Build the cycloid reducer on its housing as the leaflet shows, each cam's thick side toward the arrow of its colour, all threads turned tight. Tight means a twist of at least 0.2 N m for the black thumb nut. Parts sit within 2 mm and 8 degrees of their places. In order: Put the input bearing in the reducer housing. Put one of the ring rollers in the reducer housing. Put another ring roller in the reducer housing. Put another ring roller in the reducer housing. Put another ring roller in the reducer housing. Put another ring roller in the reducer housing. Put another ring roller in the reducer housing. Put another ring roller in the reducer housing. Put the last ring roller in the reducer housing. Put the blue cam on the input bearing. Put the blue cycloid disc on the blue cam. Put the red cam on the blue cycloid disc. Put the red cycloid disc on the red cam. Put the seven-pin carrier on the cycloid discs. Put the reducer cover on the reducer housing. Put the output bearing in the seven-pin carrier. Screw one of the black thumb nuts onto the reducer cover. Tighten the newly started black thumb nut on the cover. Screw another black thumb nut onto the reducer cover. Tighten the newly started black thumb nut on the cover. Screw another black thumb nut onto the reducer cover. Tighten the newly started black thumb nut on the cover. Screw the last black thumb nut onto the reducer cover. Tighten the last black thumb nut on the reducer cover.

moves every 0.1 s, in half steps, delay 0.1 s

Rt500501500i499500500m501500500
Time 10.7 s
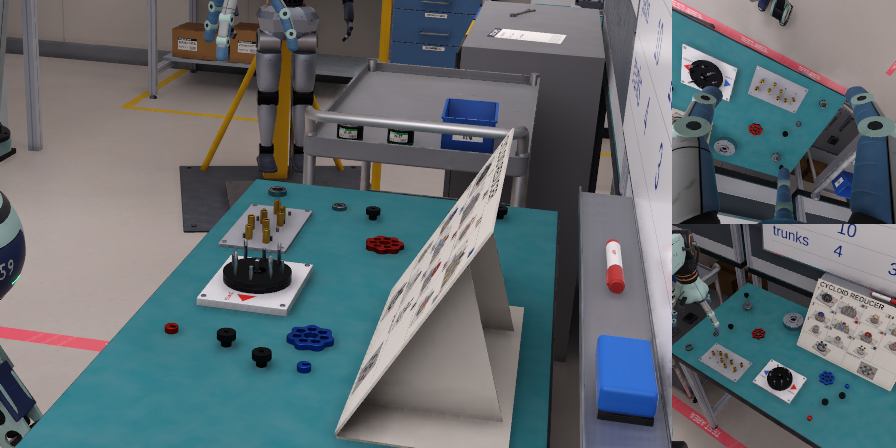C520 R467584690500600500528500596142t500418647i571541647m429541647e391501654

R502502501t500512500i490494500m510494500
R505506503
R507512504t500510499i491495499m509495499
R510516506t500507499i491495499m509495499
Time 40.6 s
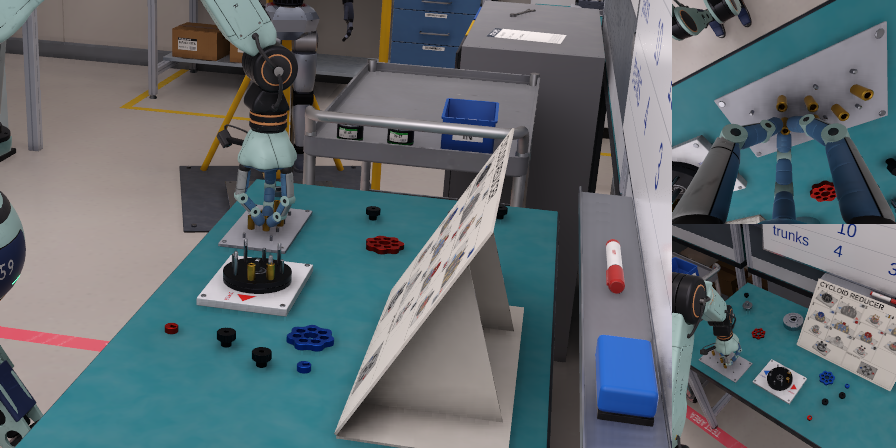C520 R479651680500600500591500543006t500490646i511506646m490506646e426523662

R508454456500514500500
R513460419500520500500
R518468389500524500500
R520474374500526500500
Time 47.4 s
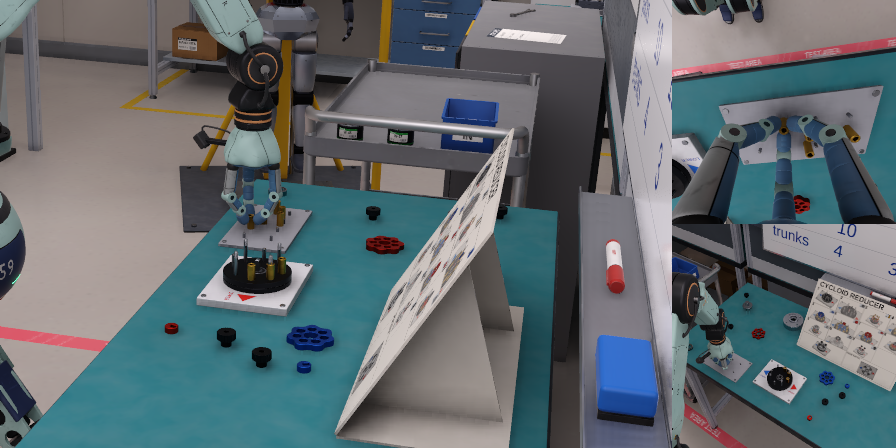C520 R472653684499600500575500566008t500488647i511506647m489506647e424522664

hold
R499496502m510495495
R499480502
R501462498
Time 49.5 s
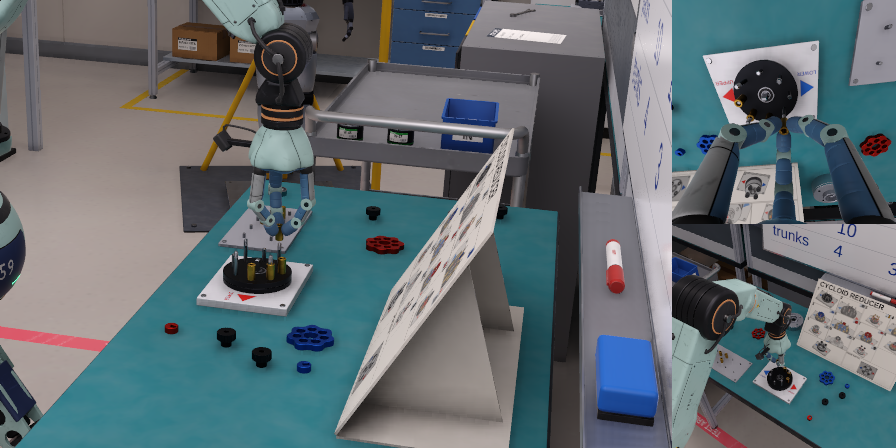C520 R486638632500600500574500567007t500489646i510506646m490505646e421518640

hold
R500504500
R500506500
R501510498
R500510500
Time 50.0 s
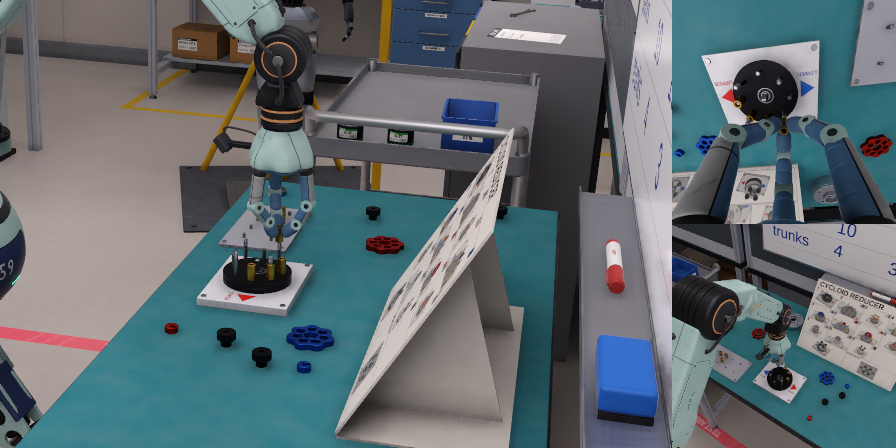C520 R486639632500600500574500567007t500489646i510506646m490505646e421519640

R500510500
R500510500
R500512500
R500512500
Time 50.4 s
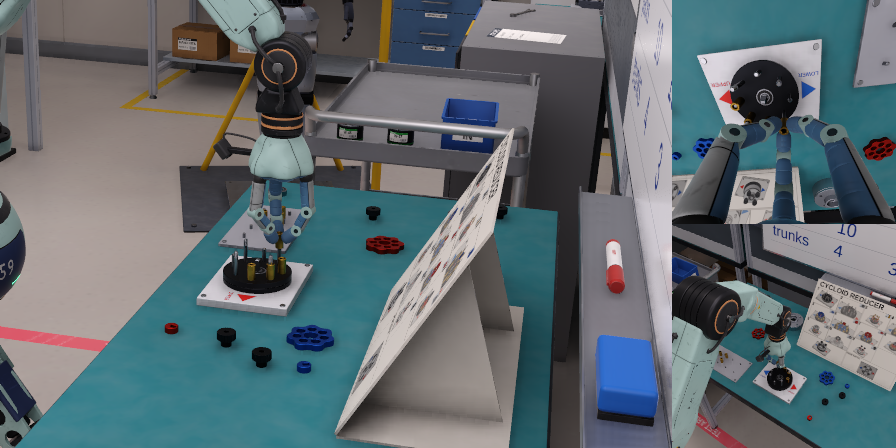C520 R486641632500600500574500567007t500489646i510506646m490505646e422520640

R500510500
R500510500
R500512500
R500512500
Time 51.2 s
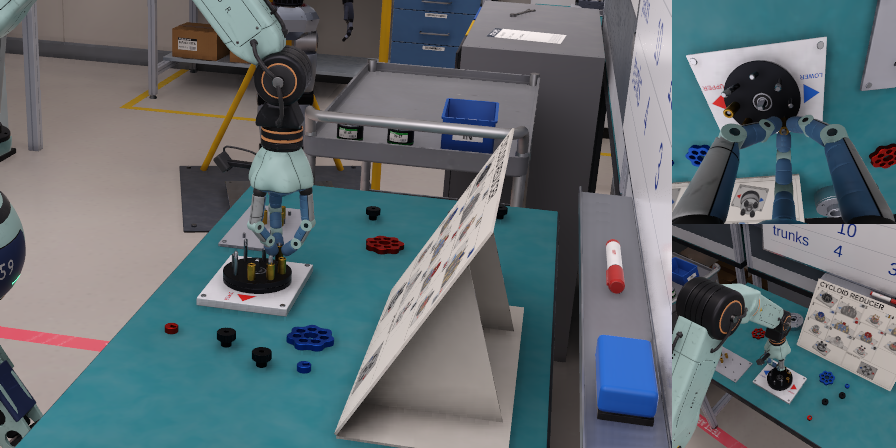C520 R486646631500600500574500567007t500489646i510506646m490505647e425522640

R499512502t500501500i499500500m501500500
R499510502t500498500i502501500m498501500
R500504500t500496500i503502500m497502500
Rm498501499
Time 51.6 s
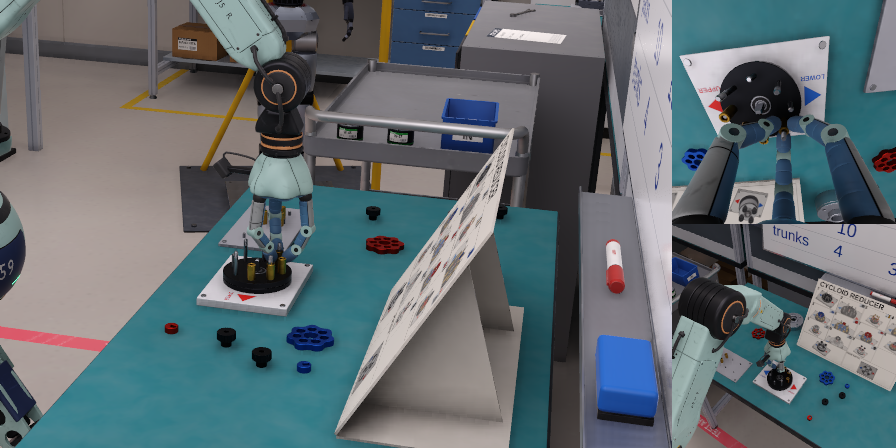C520 R486648632500600500574500567010t500487647i511507646m488506647e426523640

Ri501501500
Rt500499500i501500500m499501500
R500488500
R500470500i501500500
R500460504
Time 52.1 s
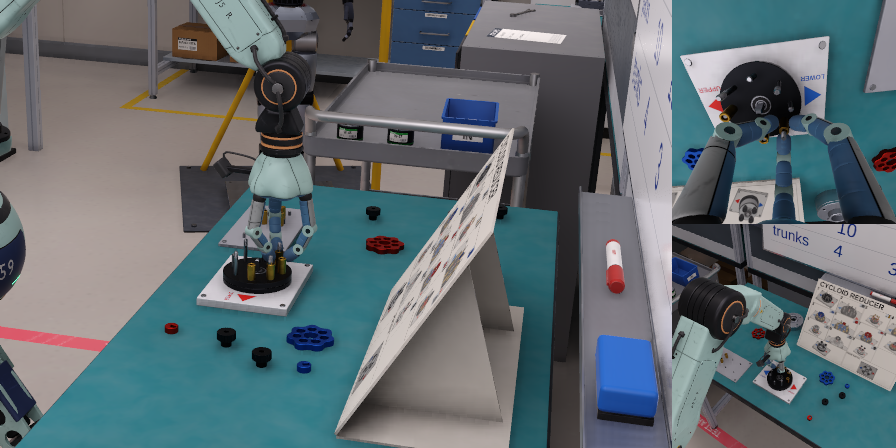C520 R486646632500600500574500567015t500484647i514508646m486508647e425522640

R497458512
R494466534501504503500t500498500i502501500m498501500
R491480565501514503500
R487494592500524500500m499501500
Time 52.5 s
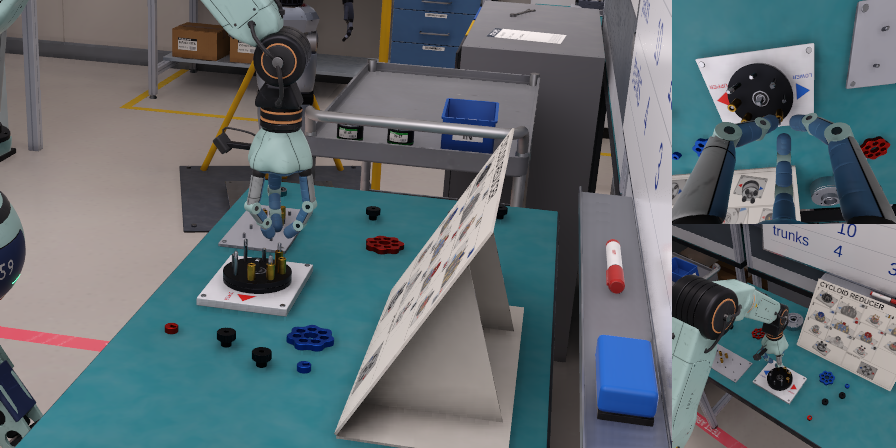C520 R485639635500600500575500566017t500484647i514508646m486508647e421518642

R484504612500532500500
R483508618500536500500
R482510620502536501500
R482512620502536501500
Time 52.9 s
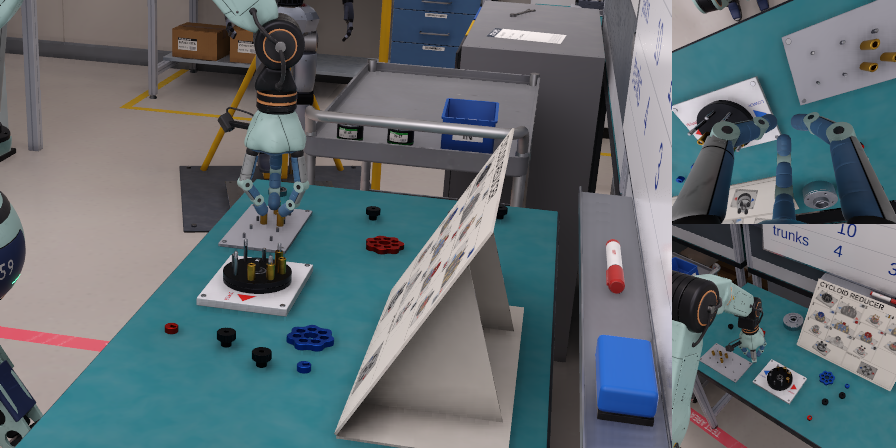C520 R482639658500600499588501548020t500482647i516509646m485509647e420517651

R482512615503536499500
R484516600503538499500
R487520581502538501500
R492524556502532501500
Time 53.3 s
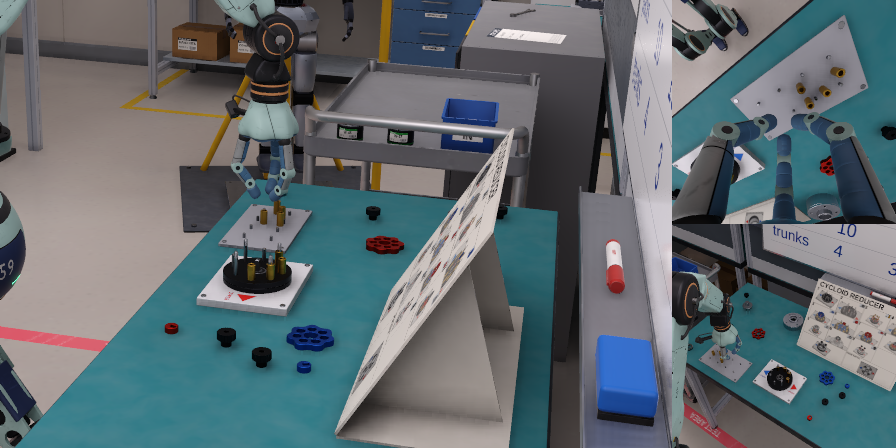C520 R478642685500600499598500518020t500482647i516509646m485509647e421519664

R496526530502522501500
R498518511501512498500
R500508504501504498500
hold
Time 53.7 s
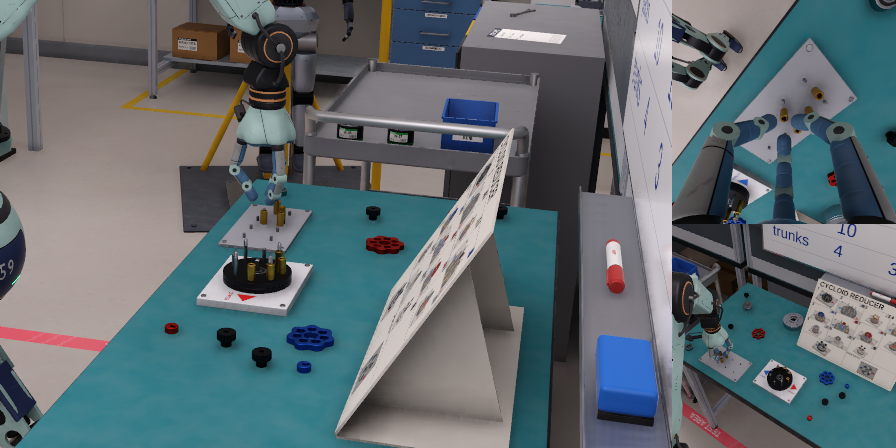C520 R477646691500600500600500504020t500482647i516509646m485509647e423521666

hold
hold
hold
R500508500
R501518498
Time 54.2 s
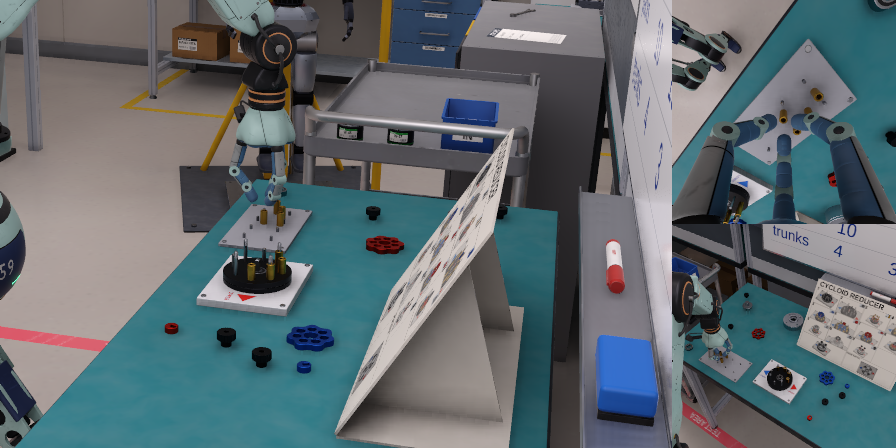C520 R477647691500600500600500504020t500482647i516509646m485509647e423521666

R501524498
R500524500t500505500i496498500m505497500
R500520500
R500516500t500505500i496498500m505497500
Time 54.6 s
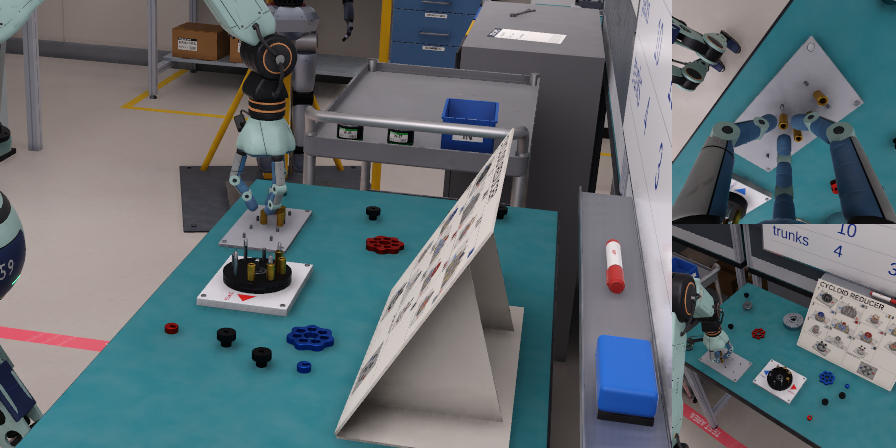C520 R477652691500600500600500504015t500485647i514508647m487508647e426524667

R500508500t500505500i496498500m505497500
Rt500505500i496497500m505497500
Rt500502498i497498498m504498497
Rt500506496i492495495m509495494
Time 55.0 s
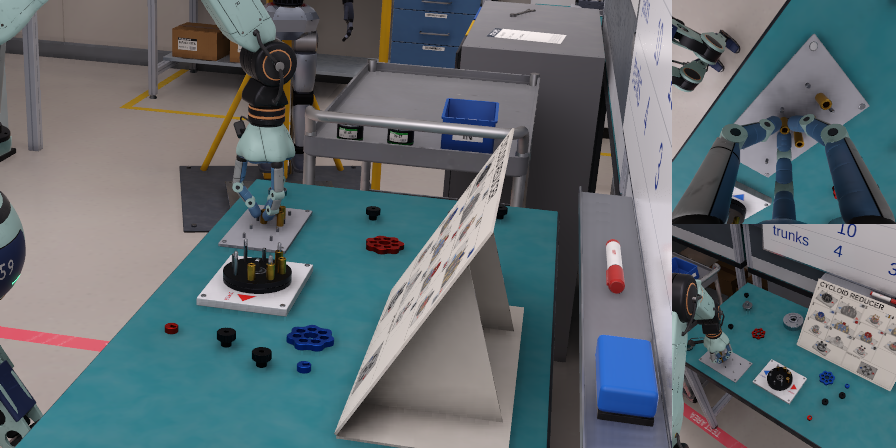C520 R477653691500600500600500504009t500488648i512507647m490506648e426525667

Rt500510494i487492492m513492491
Rt500511494i487492491m513492491
R500498500t500507497i491495495m509495495
R500480500
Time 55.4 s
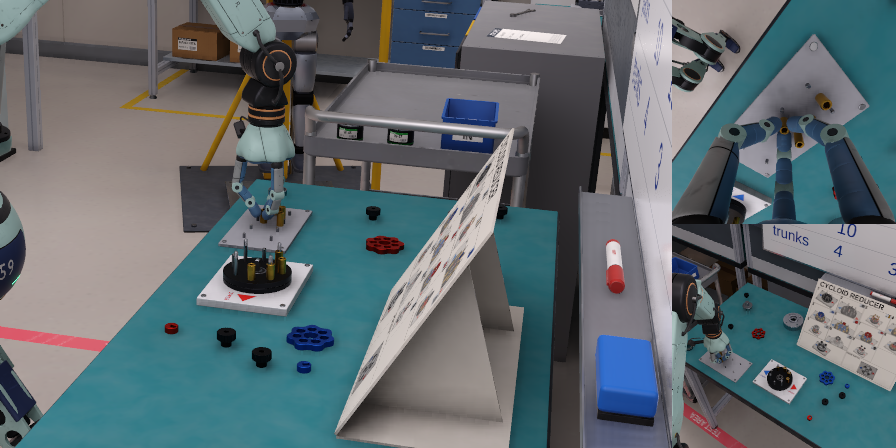C520 R477653691500600500600500504006t500489646i511506646m491505646e426525667

R499460497500502500500
R501452482500508500500t500508496
R502456462500516500500
R505466426500524500500
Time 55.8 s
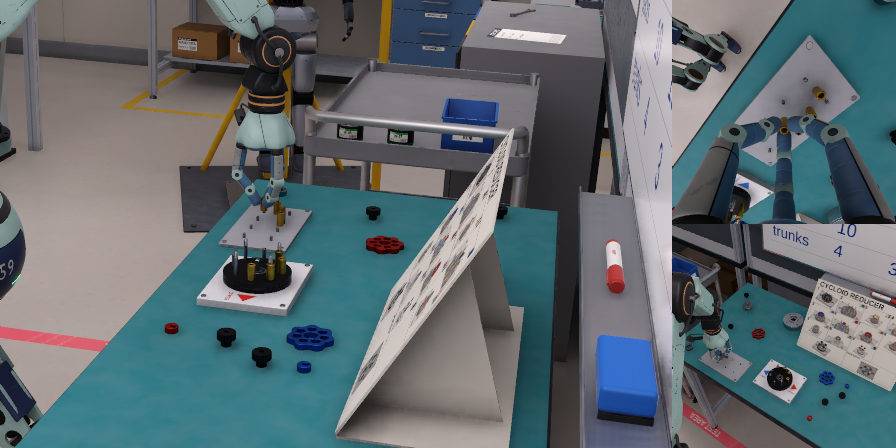C520 R477646689500600500600500501007t500488647i511506646m491505646e423521665

R507474395499532502500
R507480376499534502500
R507484371500532500500t500508496i490494494m510494494
R508486374500532500500t500509495i489493493m511493493
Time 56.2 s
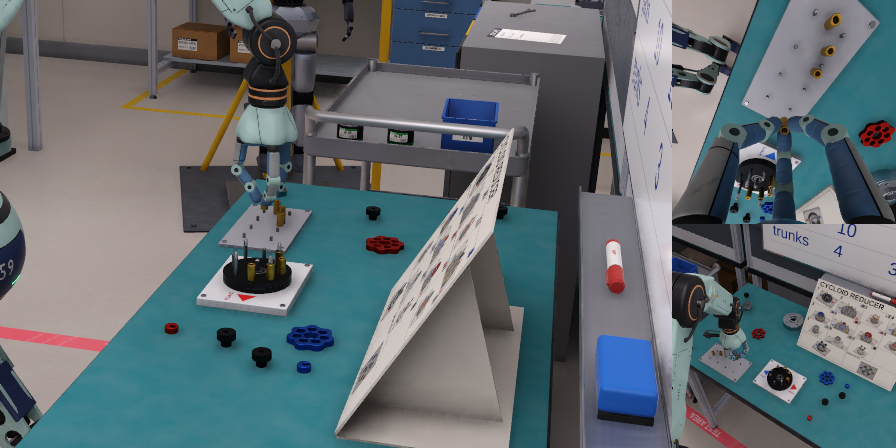C520 R478640668499600500598501480007t500489646i511506646m491505646e419516655

R507490380497532501500t500510494i488492492m513492492
R507496395497534501500t500510495
R505506419498532499500
R502516450498524499500
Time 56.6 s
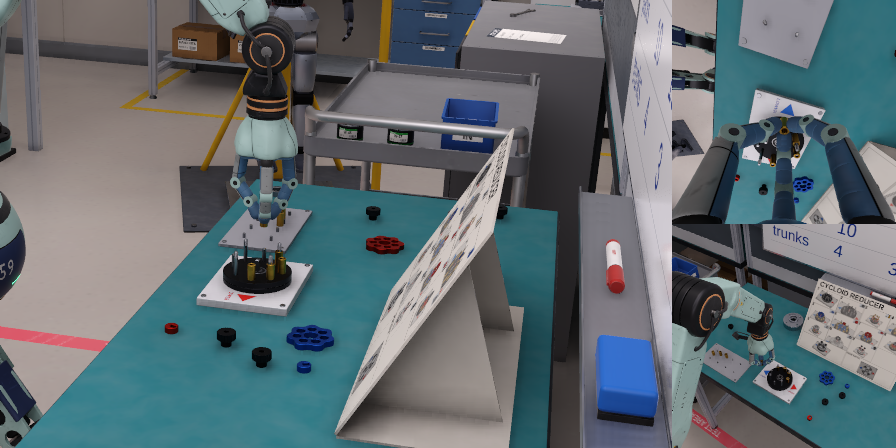C520 R480638643499600501590501456006t500489646i510506646m491505646e418515645

R501520475497514501500t500509496i490494495m511494494
R501514491499506502500t500508496i492495495m509495494
R501506498500502500500i492495496m508495495
hold
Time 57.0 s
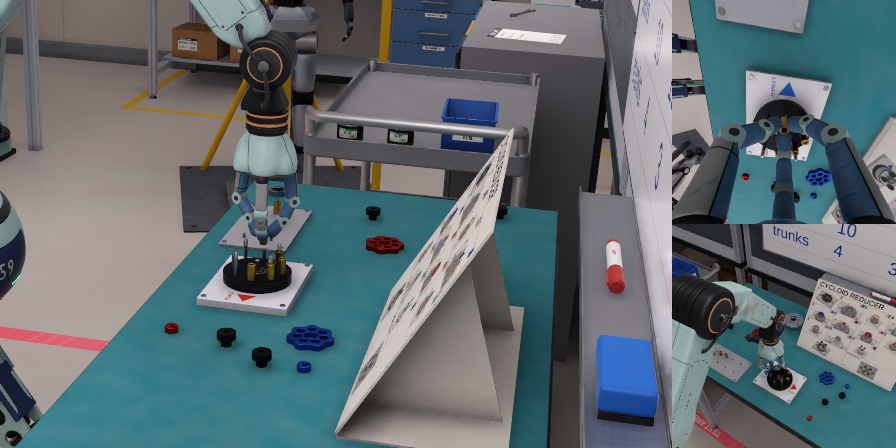C520 R480641635499600500584501445007t500488646i511506646m491505646e420517641

hold
hold
hold
R503504499
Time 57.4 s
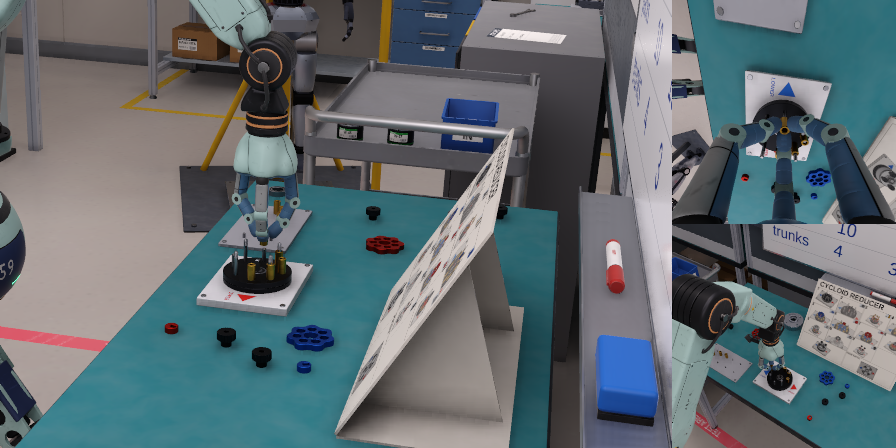C520 R480642635500600500584501445007t500489646i511506646m491505646e420517641

R503508499
R501510498
R500510500
R500510500
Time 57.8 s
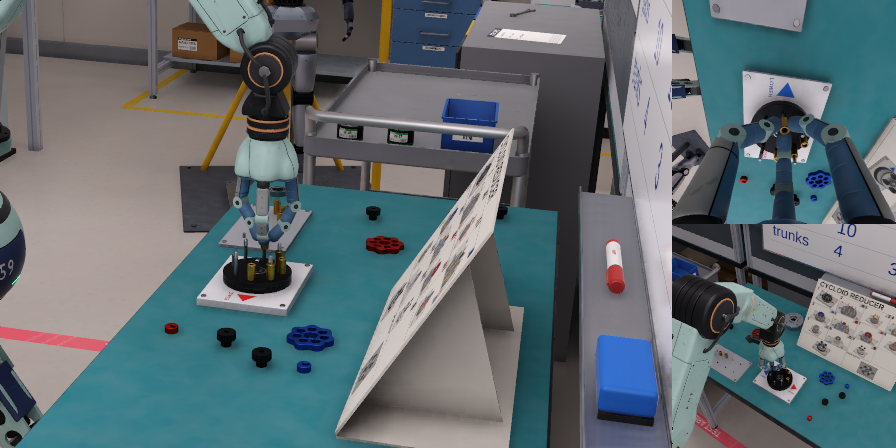C520 R481643635500600500584500445007t500489646i511506646m491505646e421518641

R500510500
R500510500
R500510500
R500510500
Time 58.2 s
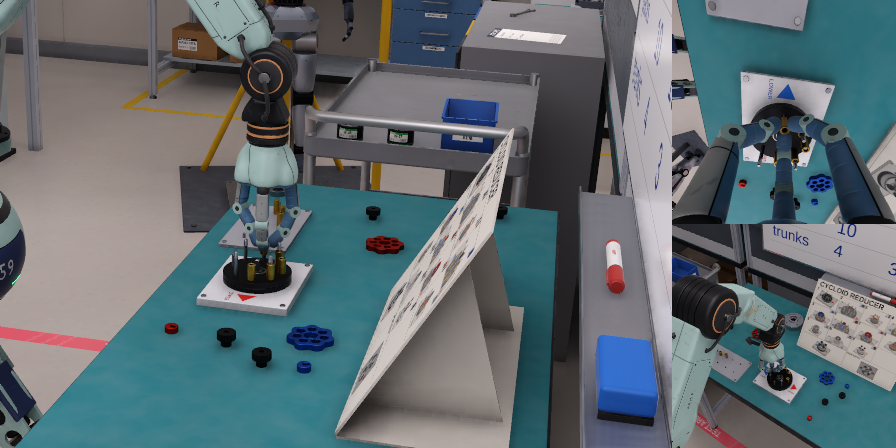C520 R481645635499600500584501445007t500489646i511506646m491505646e422519641

R500510500t500504499i495497498m504497498
R500512500t500501500i499500500m501500500
R500510500t500498500i502501500m498501500
Rt500497499i503502499m497502499
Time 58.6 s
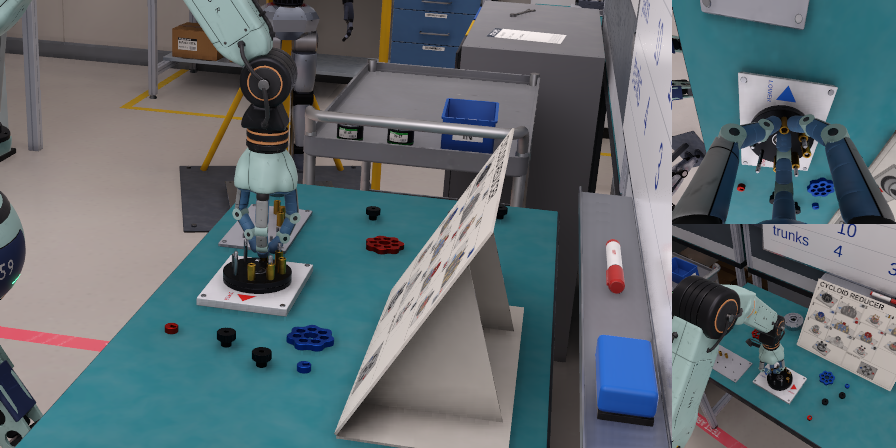C520 R481648635500600500584501445009t500488647i511507647m490506647e423520641

hold
Ri501501500m499501500
Rm498501501
R500488500t500499501i500500501
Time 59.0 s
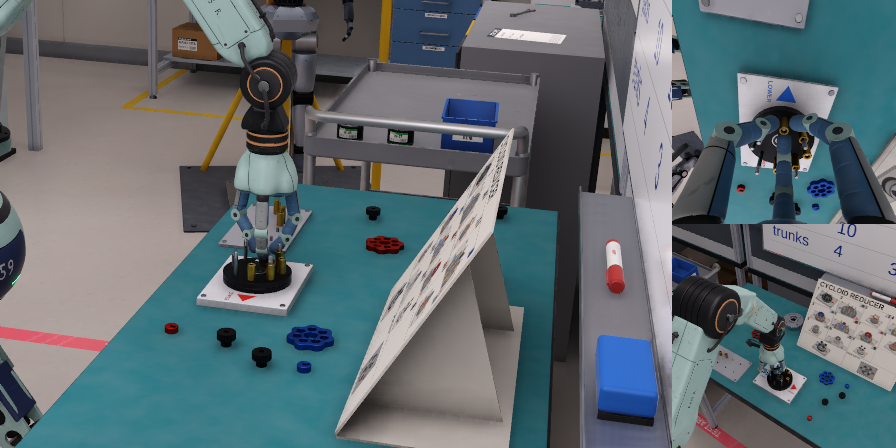C520 R481648635500600500584501445014t500485646i514508646m488507646e424521641

R500468500
R500456507
R500456519
R504466544t500498500i502501500m498501500
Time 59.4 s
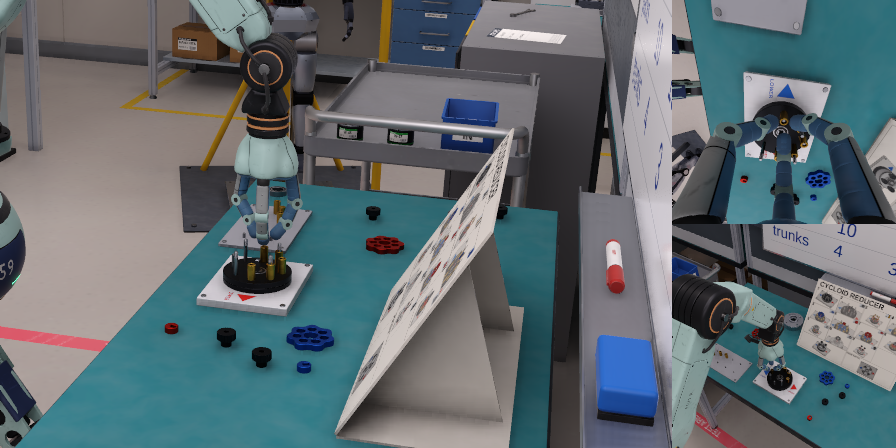C520 R481641636500600500584500445016t500484647i514508647m486508647e420518642

R507482581
R508500607
R509508625
R508512631
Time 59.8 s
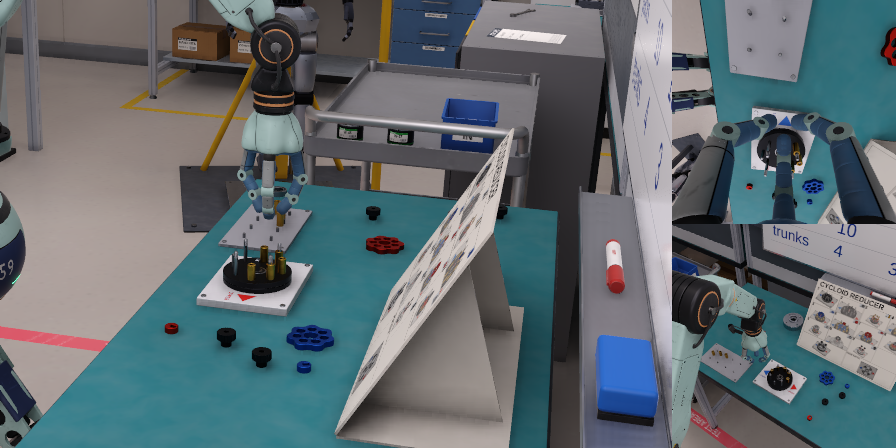C520 R482638655500600500584500445020t500482647i516509647m485509647e419516648

R509514629
R508518619
R505522596
R504524568
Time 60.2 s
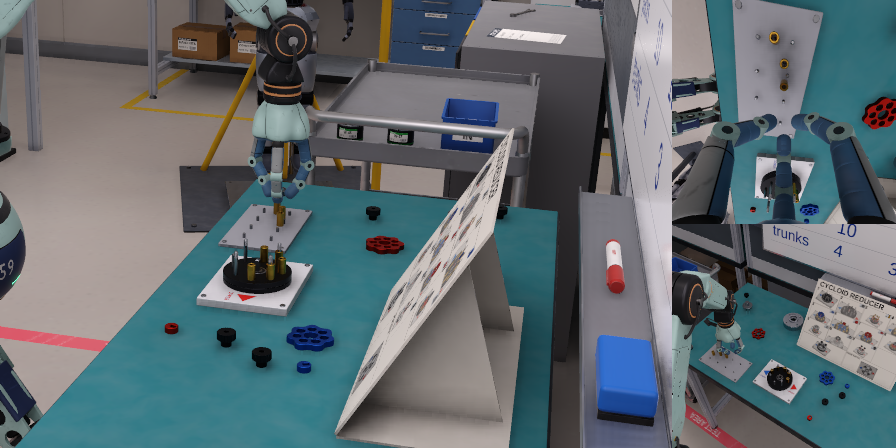C520 R484642682499600499584500445020t500482647i516509647m485509647e423520660

R503526537
R501522514
hold
hold
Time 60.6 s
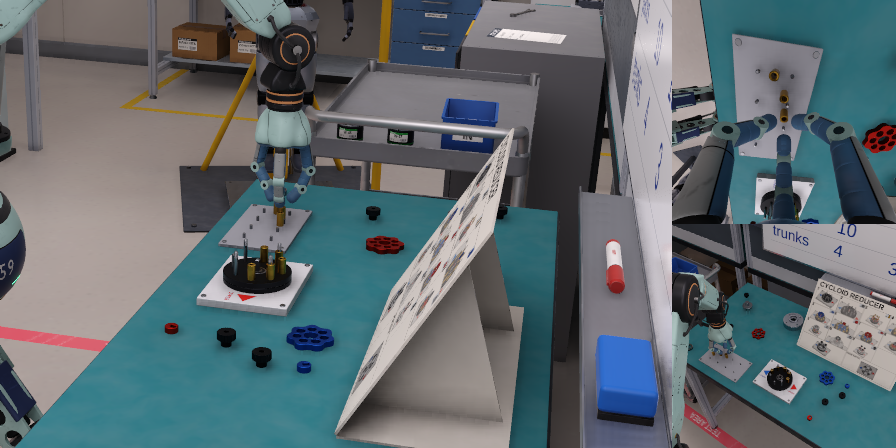C520 R484646689499600500584500445020t500482647i516509647m485509647e426524666

hold
hold
hold
R502510501
R502518501
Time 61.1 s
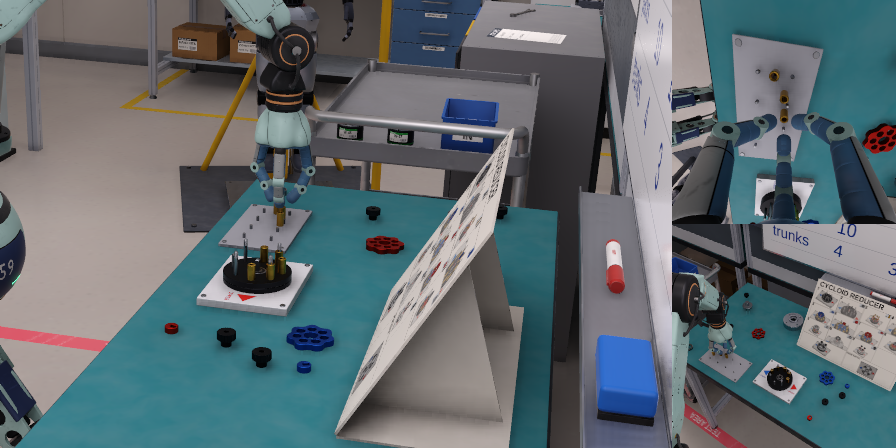C520 R484646689500600500584500445020t500482647i516509647m485509647e426524666

R503524499
R501524498t500506500i496497500m505498500
R500522500
R500516500t500506500i496497500m505497500
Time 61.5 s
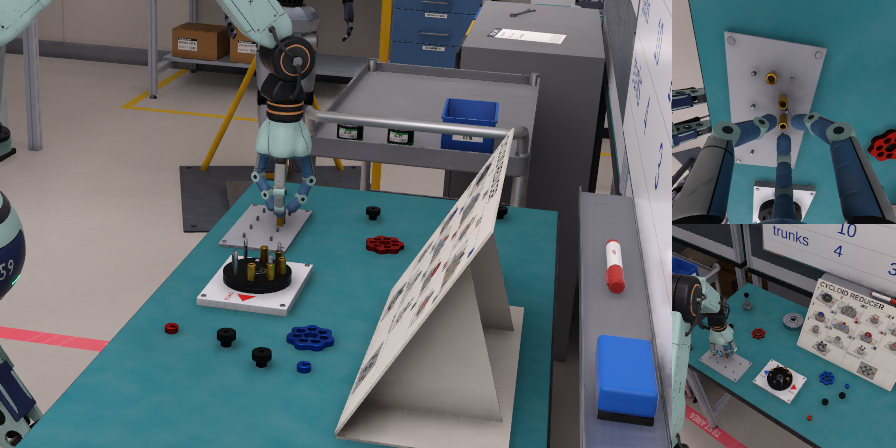C520 R485651689499600500584500445018t500483647i515509647m485508647e429527666

R500510500t500506500i495497500m505497500
Rt500502500i495497500m501499500
Rt500503498i496498497m505497497
Rt500507495i491495494m510494493
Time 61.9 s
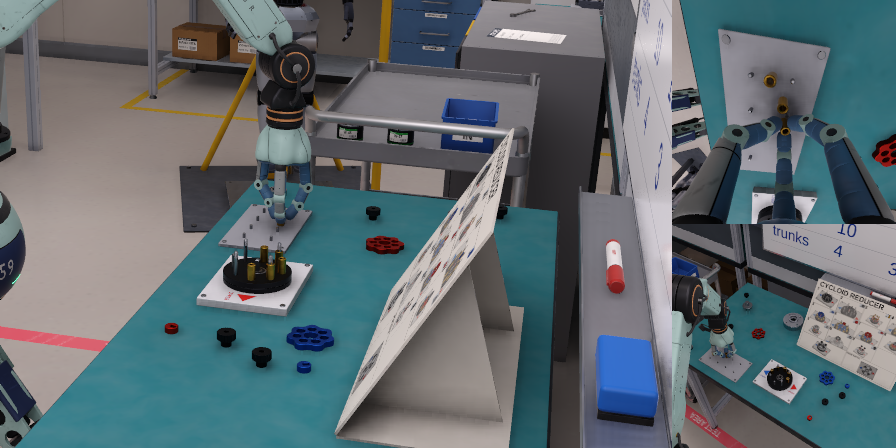C520 R485653689500600500584500445009t500489648i511506648m489507648e430528667

Rt500510494i488494492m514493491
Rt500508496i490495494m510495494
R500496500t500507497
R500478500
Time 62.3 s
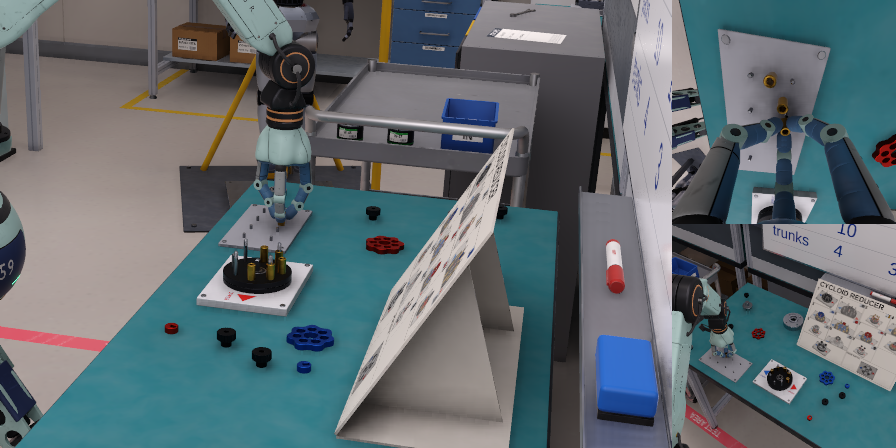C520 R485653689500600500584500445007t500490646i511506646m490506646e430528667

R499460497500498500500i491496495
R494452483500490500500
R491454460500480500500
R486462426500470500500
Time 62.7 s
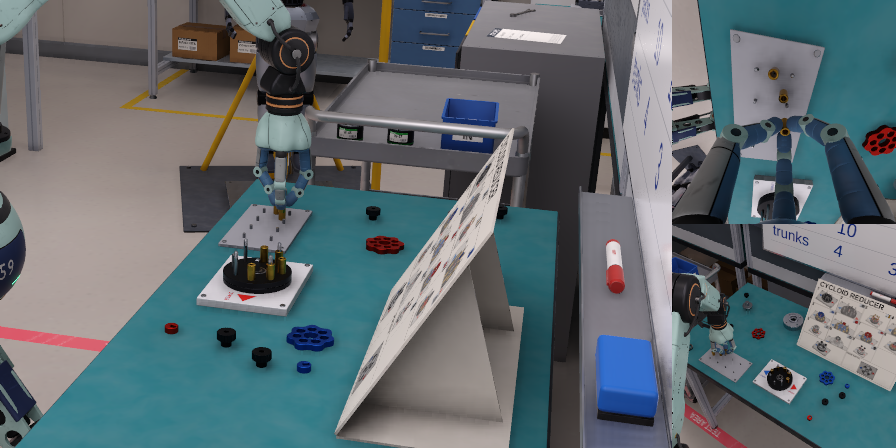C520 R484646687500600500585500448007t500490646i511506646m490506646e426524665

R481468395500464500500
R478472377499460502500i490495494m510494494
R477474372499460502500t500509496i488494494m512493494
R476478376498460499500t500510495i487494493m513492492
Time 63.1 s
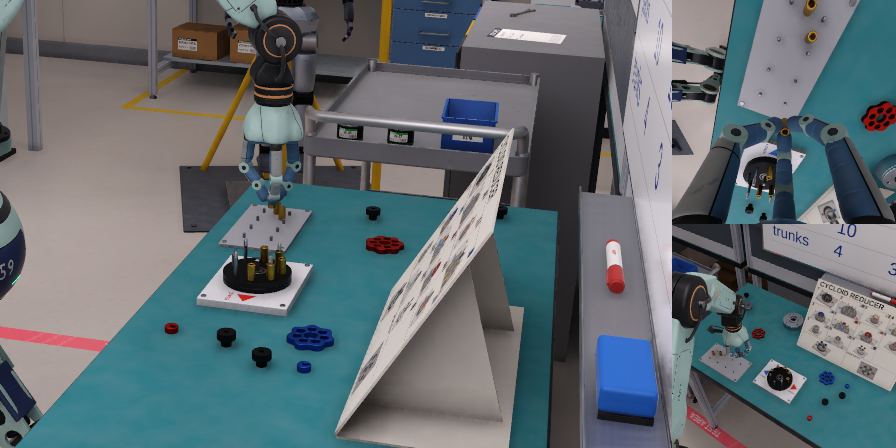C520 R480639667500600501596500472007t500490646i511506646m490506646e419516654

R480482383498460499500m514492492
R481490400497460501500i486493492
R484500418497462501500
R490512450499470502500
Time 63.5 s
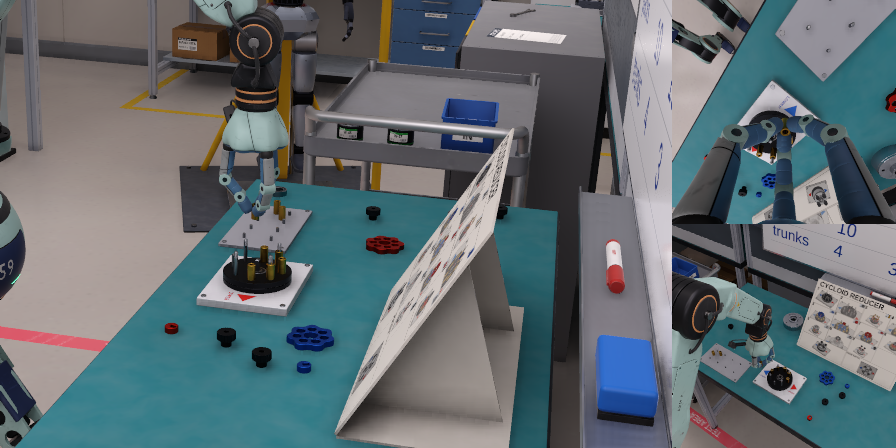C520 R476635642500600501600500502006t500490646i511506646m490506646e413512644

R497518475499482502500
R499514490497492501500t500508496i489494494m512494493
Rt500506496i491496495m510495494
hold
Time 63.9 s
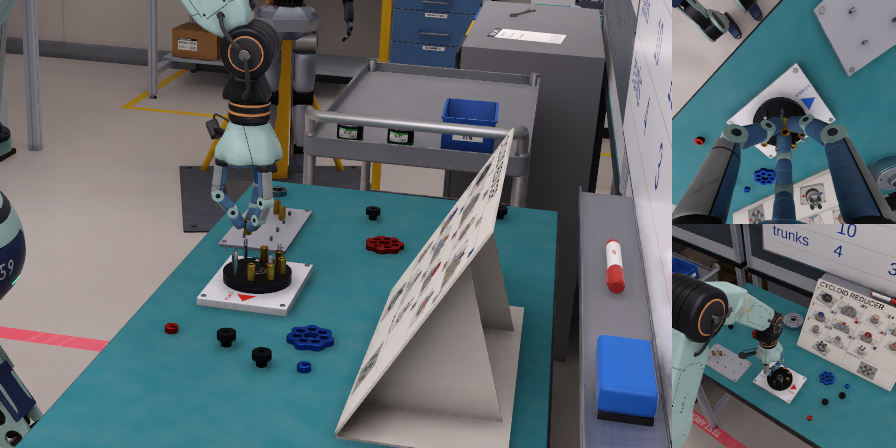C520 R474638634500600500598500517006t500490646i511506646m490506646e414513642

hold
Rt500507497i490496495m510495495
hold
hold
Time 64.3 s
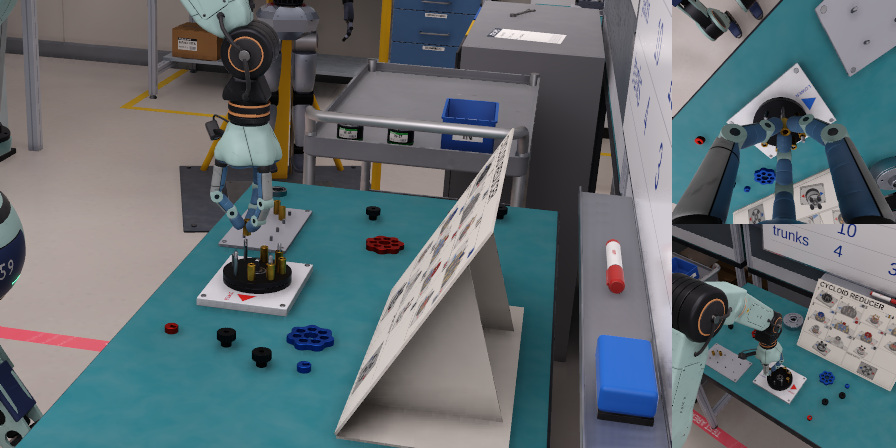C520 R474638634500600500599500517007t500490646i511506646m490506646e414513642

hold
R499502497
R499504497
R499504497
